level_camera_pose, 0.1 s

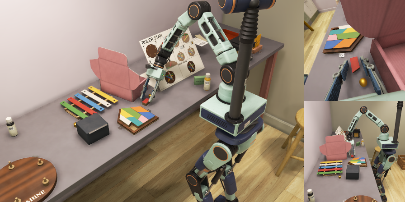R -53 1084 1527, -37 75 -55, -83 -1 55, 45. Base. Camera 1124, -1 59 81, 100 2 0
R487771632463575445417499555045 B500500500

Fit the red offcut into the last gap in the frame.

R487771632463575445417499555005
